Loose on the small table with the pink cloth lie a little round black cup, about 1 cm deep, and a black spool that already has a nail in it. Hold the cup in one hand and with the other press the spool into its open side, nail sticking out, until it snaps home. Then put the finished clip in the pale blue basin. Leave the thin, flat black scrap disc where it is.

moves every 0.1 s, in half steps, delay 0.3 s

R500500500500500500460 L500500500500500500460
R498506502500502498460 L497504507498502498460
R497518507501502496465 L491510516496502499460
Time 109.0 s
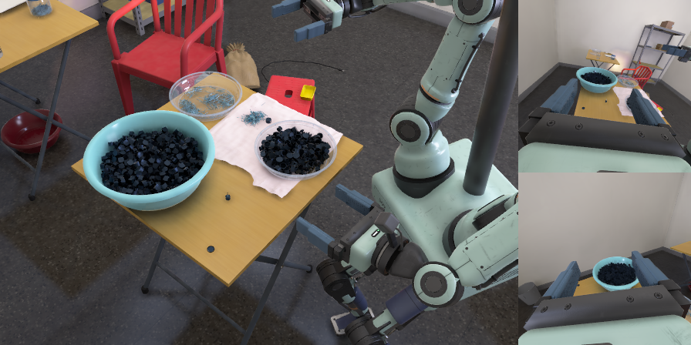C546 R515641509412507453453490588094e613612482 L526662388430507571571498570094e625617370

R496538513500506492500 L478522533493506495478
R494560522502510487500 L465534552488508492500
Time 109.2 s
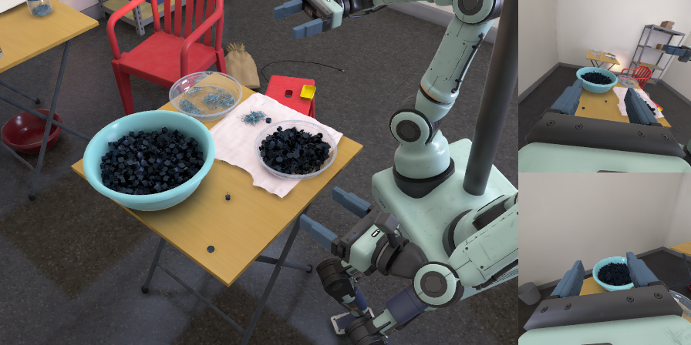C546 R515641509412507453453490588054e613612482 L526662388430507571572498570054e625617370

R490582531500514482500 L453546572484512489500
R487602539502518477500 L444556588479514486500
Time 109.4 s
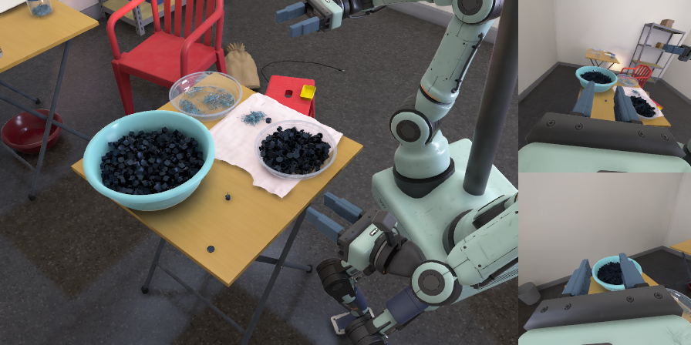C546 R514643509412509454453491588042e612612483 L525663390431509572572498569032e624617370

R486614543501520475500 L438564600477516486500
R486620545503520473500 L435568604477518484500
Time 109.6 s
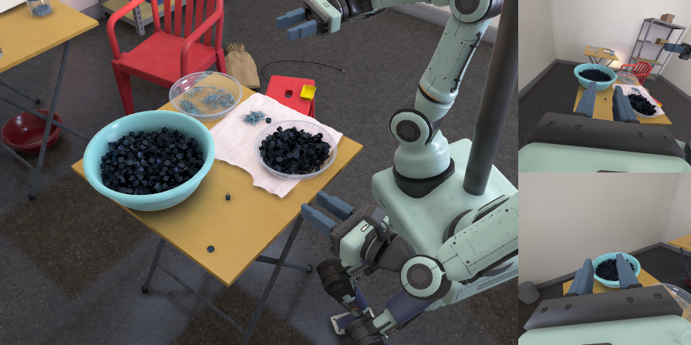C546 R514649511410513457456492590042e610612483 L521666395434514574574499567032e621618369

R488620543503522471500 L435570604477518484500
R488618541504522469500e449500520 L435570604477516486500
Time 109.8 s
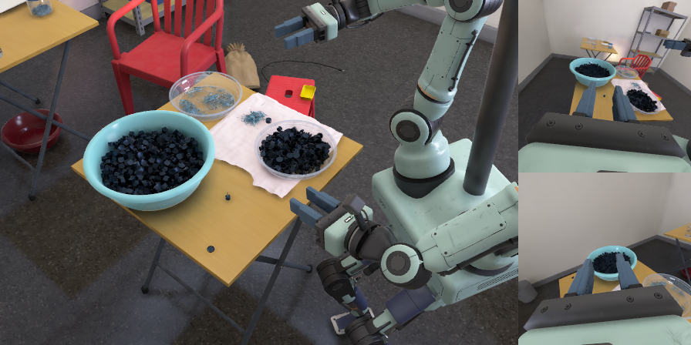C546 R513658515409519462461495592042e607612485 L516671403438521576577500564032e616619368

R489614537504524469500e450500518 L436572602479514488500
R488612535504524469500 L438576600482512489500
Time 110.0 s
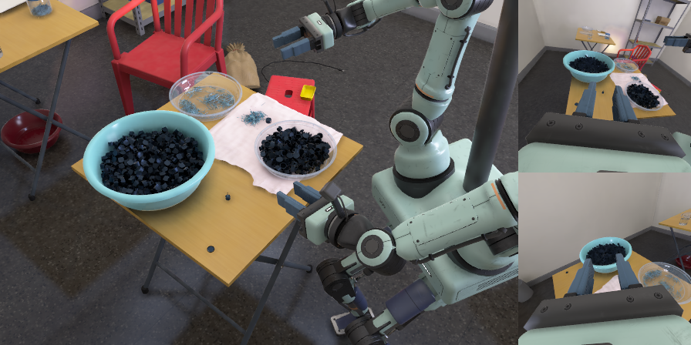C546 R512668519409526468466497594042e603611488 L511677412443529577581500559032e608621367

R488608535502526467500 L438580598486510491500
R490608533502526467500 L439582597488508492500
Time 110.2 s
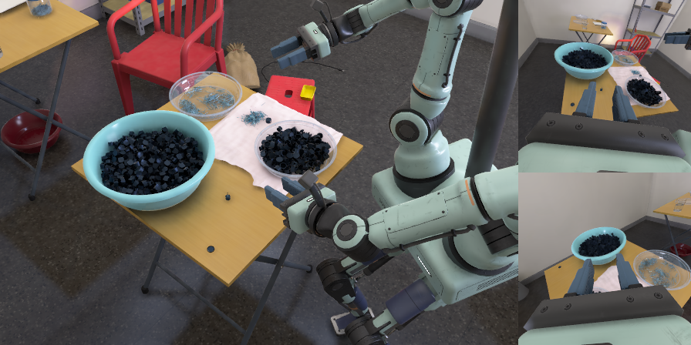C546 R511677522410534474472499596042e599612489 L506683420448535578583501556032e600623366

R490606533504526467500 L439584597488506492500
R492606532504526467500 L441584595489506494500
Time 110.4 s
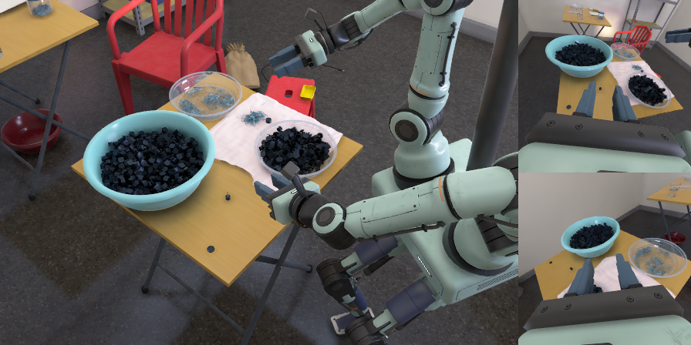C546 R510686524411542480478501598042e595612491 L501689428451540578585501553032e592626367

R492604532504526467500 L441586595491506494500
R492604532502524467500 L442586591491506494500
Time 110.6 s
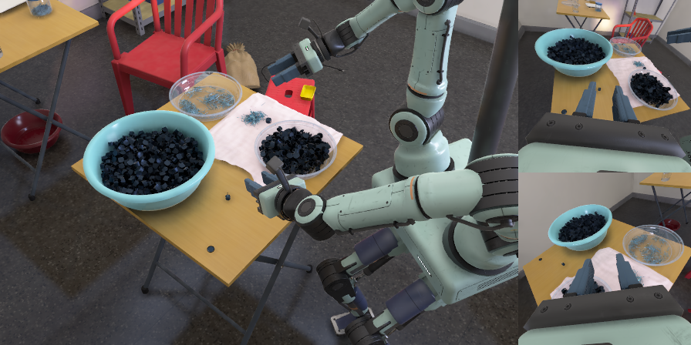C546 R509694527414550487486502599042e592612493 L496696436454544577586501551032e583630369

R490602534503522471500 L445588586491506494500
R491600536501518475500 L450590579491506496500
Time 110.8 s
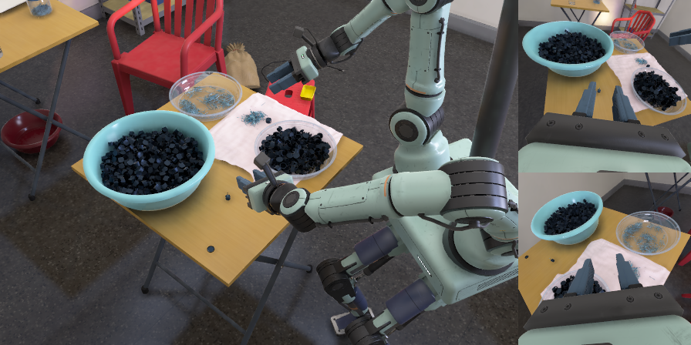C546 R508703530419558493493502600042e588613496 L491702444456547577587501549032e575635373

R493594536502514481500 L456588568493504495500
R492584534502510487500 L464582554495504497500
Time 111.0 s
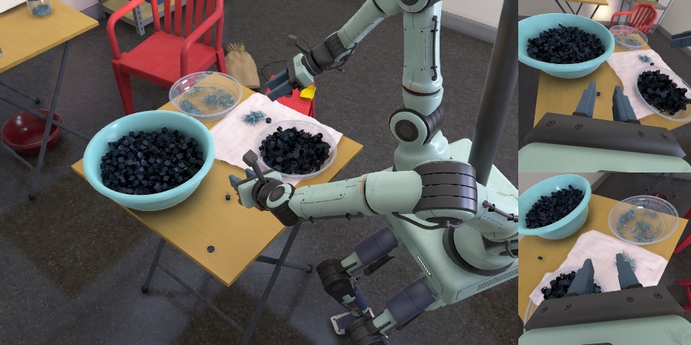C546 R507711532424565499499502600042e584614500 L487709451459550576588500547032e568640378

R495566527502506491500 L473566540495502497500
R496548521501504496500 L483550528
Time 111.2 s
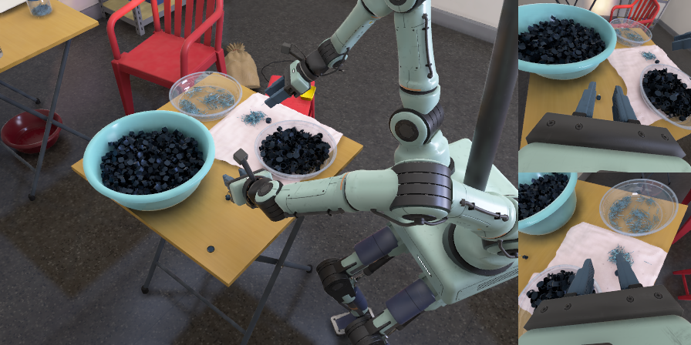C546 R506719535428569502504501600042e578617504 L483717457461552576589500546032e562646383

R499530515 L489532518
R500514508500502498500
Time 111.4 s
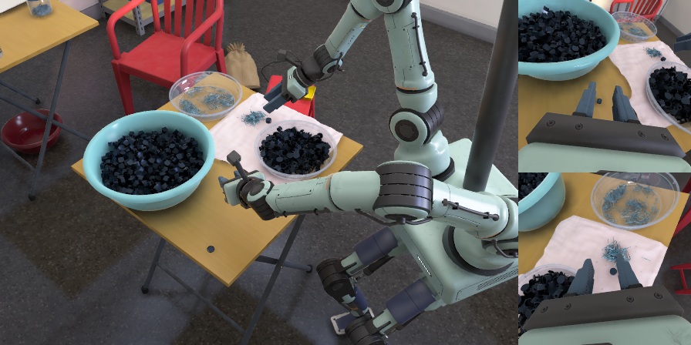C546 R506726538430571504506501600042e573619507 L480723461462553576589500545032e558650386

hold
hold
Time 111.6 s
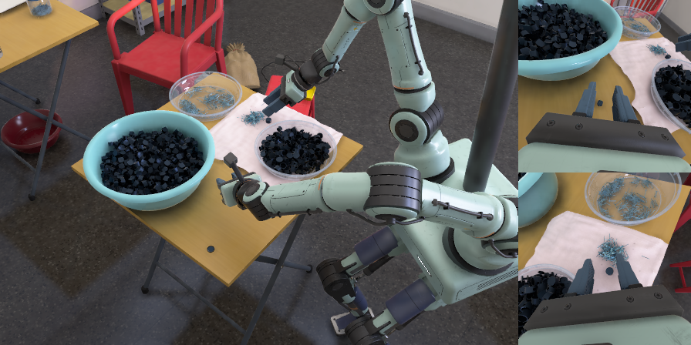C546 R506729539431572505507500600042e571621509 L479726463462554575589500545032e556653388

hold
R500502500500500500488 L500500500500500500485
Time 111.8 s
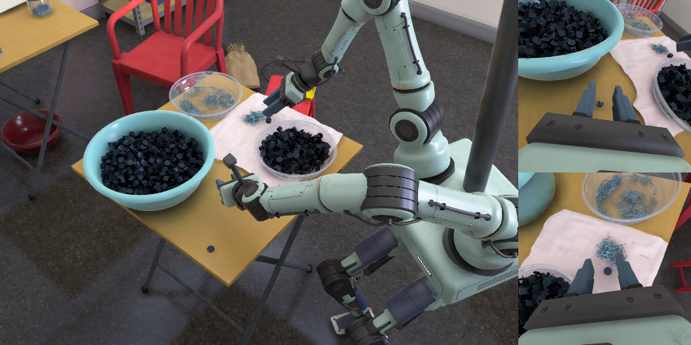C546 R506729540431572505507500600042e570621510 L479727463462554575589500545032e555654388

R498506500 L500506500
R498514500 L500512500
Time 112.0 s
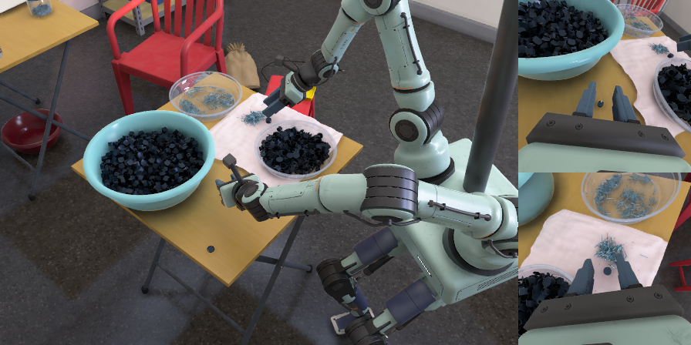C546 R506729540431573505507500600042e570621510 L479727463462554575589500545032e555654388

R498524500 L500524500
R500534500502500502500 L500532500
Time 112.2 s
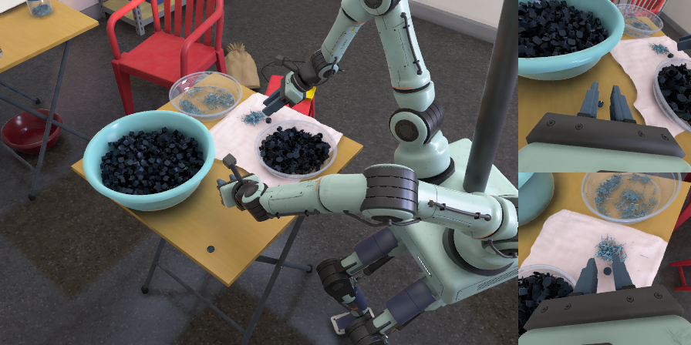C546 R506730540431573505507500600030e570621510 L479727463462554575589500545017e555654388

R500540500 L500538500
R500538498 L500538498
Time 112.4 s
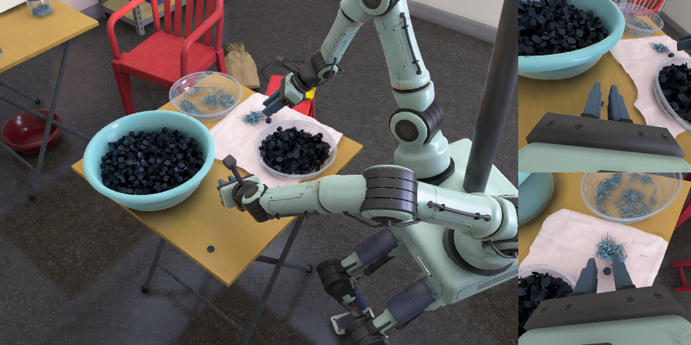C546 R505731540431572505507500600030e569622511 L479728463462554575589500545017e555655388

R500532498 L500532498
R500522498 L500524500
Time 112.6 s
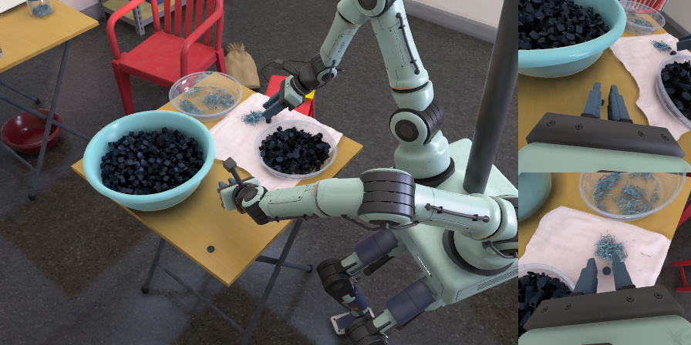C546 R505734540431572505507500600030e567624513 L479732463462554575589500545017e554657388

R500512500
hold
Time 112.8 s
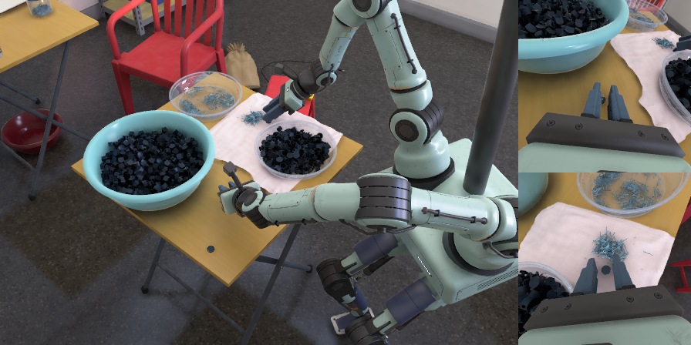C546 R505737540431572505507499600030e565626514 L479734463462554575589500545017e553659387

hold
hold
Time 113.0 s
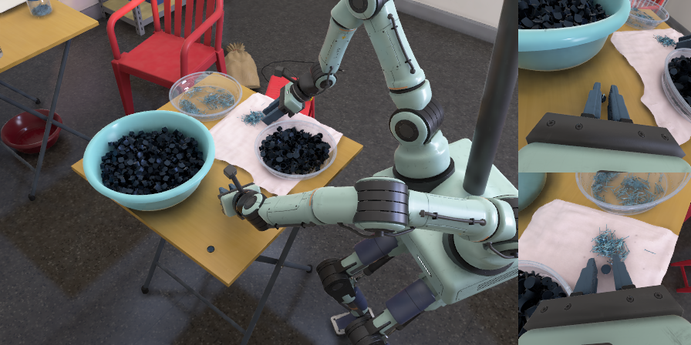C546 R505738540431572506507499600030e564626515 L479736463462554575589500545017e553660387

R500500500500500500470 L500500500500502500483
hold
hold
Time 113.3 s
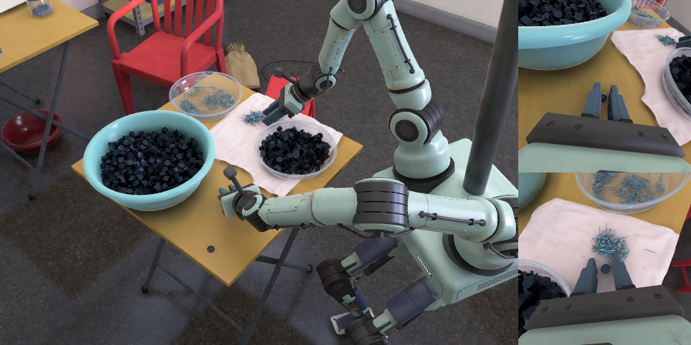C546 R505739540431572506507499600030e563627515 L479736463462554575589500545017e553660387

hold
hold
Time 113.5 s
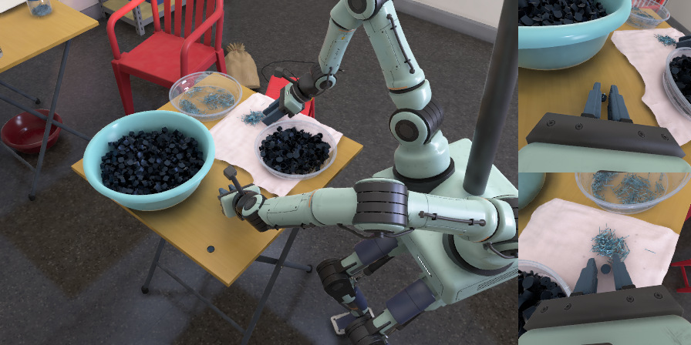C546 R505739540431572506507499600030e563627515 L479736463462554575589500545002e552660387

hold
hold
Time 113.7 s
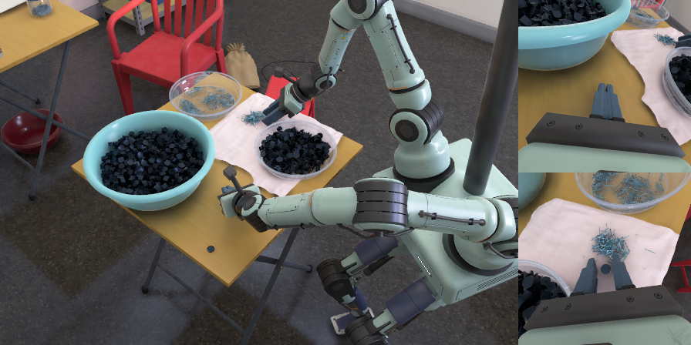C546 R505739540431572506507499600030e563627515 L479736463463554575590500544002e552660387

hold
hold
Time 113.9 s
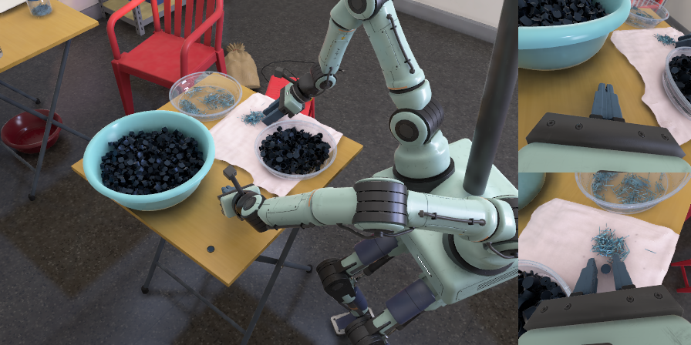C546 R505739540431572506507499600017e563627515 L479736463463554575590500544002e552660387

hold
R500494500 L500492500
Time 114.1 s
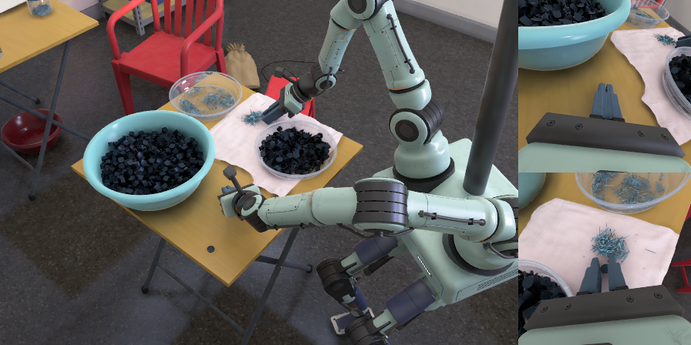C546 R505739540431572506507499600017e563627515 L479736463463554576590500544002e552660387

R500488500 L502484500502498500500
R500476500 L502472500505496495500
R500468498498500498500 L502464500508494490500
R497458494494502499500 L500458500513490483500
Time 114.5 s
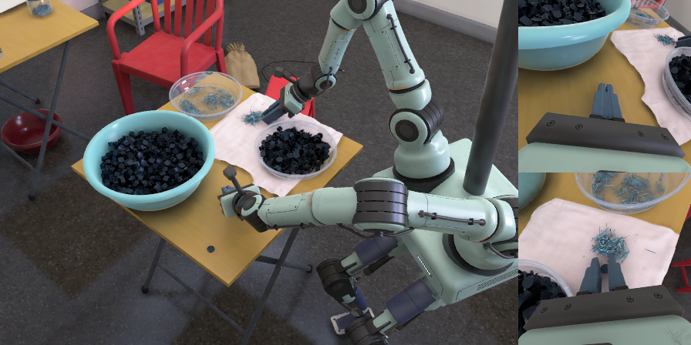C546 R505738540431572506507499600017e564626515 L479736463463554575590500544002e553660387

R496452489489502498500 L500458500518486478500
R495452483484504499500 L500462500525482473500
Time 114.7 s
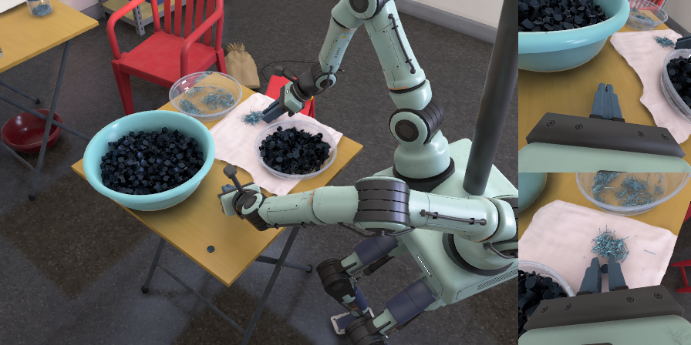C546 R505736540431572506507499600017e566625513 L479733463462553576589498546002e553658387

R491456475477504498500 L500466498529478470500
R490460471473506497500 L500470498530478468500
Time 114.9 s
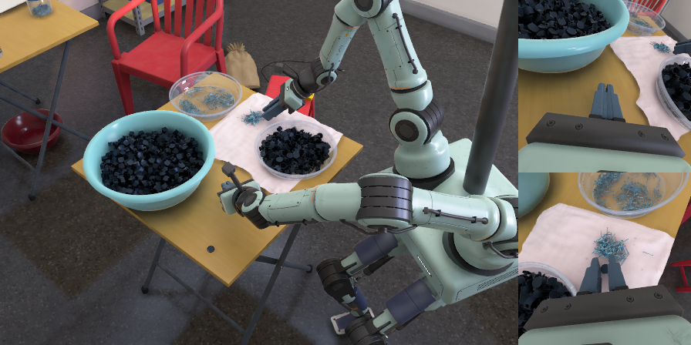C546 R505733539431572505508501600017e568623511 L479730463463552577588492548003e554656387

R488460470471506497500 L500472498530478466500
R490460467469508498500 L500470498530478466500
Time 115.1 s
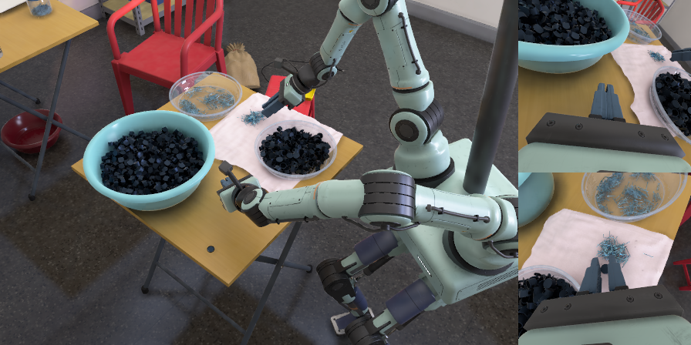C546 R505729538431573502509506599017e571621509 L479727463463550578584482551003e555655386

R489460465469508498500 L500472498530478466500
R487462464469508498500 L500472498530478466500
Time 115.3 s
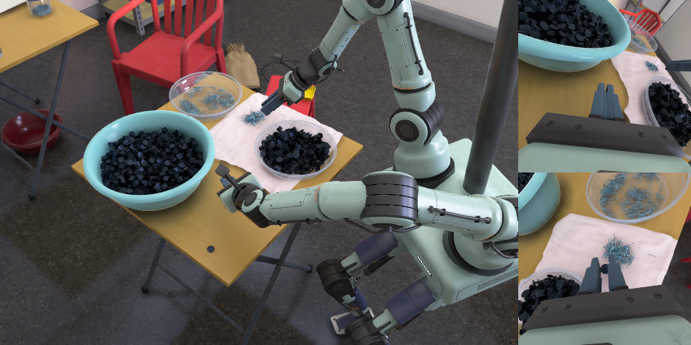C546 R504726535432573497510513599017e573619508 L479725463462547580578470554003e555655385

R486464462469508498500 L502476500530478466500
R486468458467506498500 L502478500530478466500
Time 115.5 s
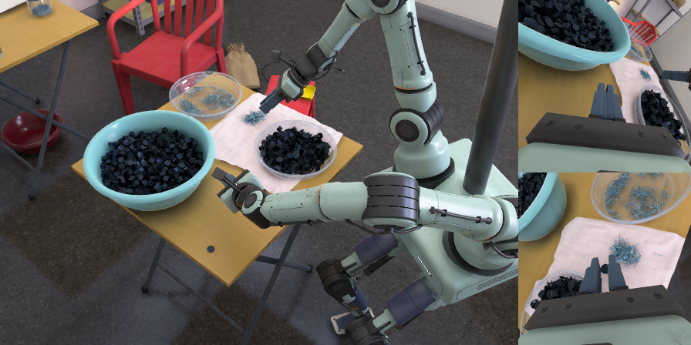C546 R503723533432573493512521597017e575618506 L479722462461544581571458556003e556654384

R485472452467506498500 L504482501530476466500
R481478445467506496500 L504486501530476468500
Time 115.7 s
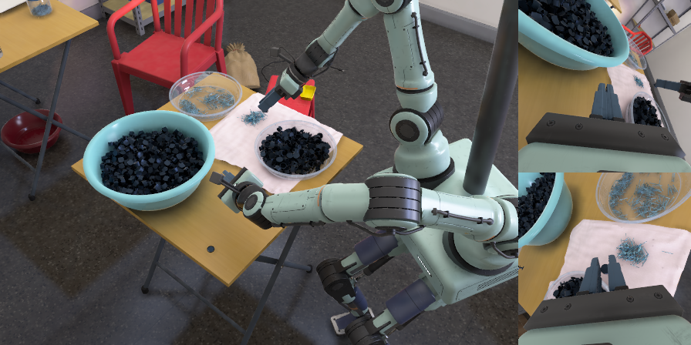C546 R502719530432573488515529594017e576618505 L479720462461540582563447556002e556654383

R480484437469508496500 L507490503528478468500
R479488433469508496500 L507492503530478468500
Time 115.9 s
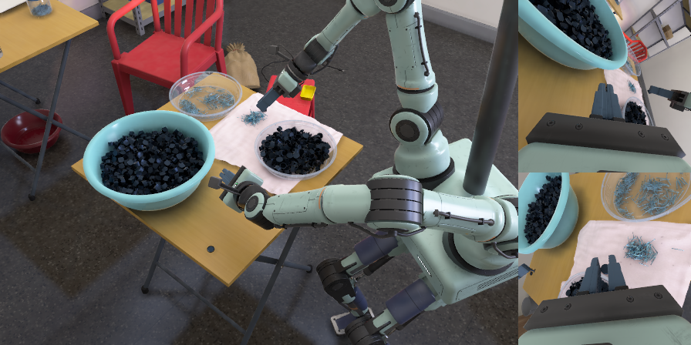C546 R501717526432572483517538591017e577617505 L479718462459537583554437555001e557654382

R478488431469508498500 L509494502530478466500
R478488431469506498500 L509494502530478466500
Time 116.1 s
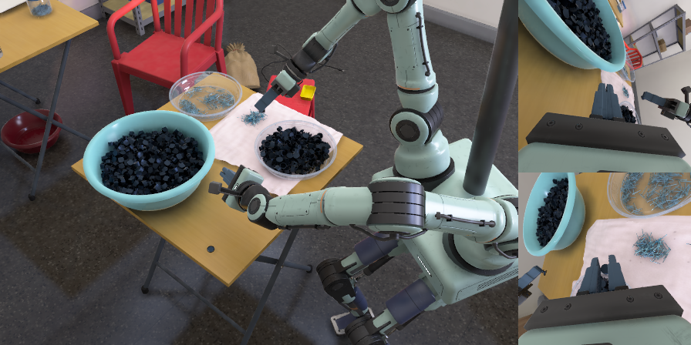C546 R499715522433571477519546587017e577617504 L480717463457534583544427553001e557654380

R479488433469506498500 L509494502530478466500
R479488433469506498500 L507494503530478466500
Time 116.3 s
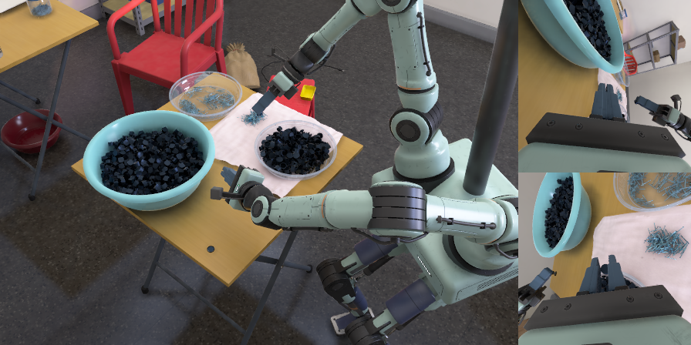C546 R498714516433569473521553582017e577617504 L480716463455531583534420549001e557655379

R477488433469508498500 L507494503530478466500e503498495
R479488433469508498500 L507494505530478466500
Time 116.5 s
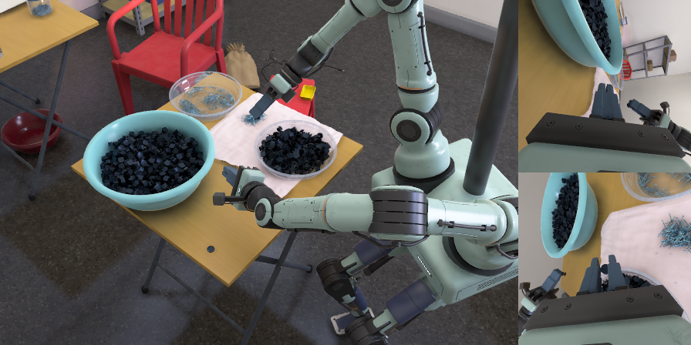C546 R496713511433567468523559577017e577617504 L481716463452529583523413544001e557655377

R478488431469508498500 L507494503528478466500
R478488431469506498500 L509494502528478466500
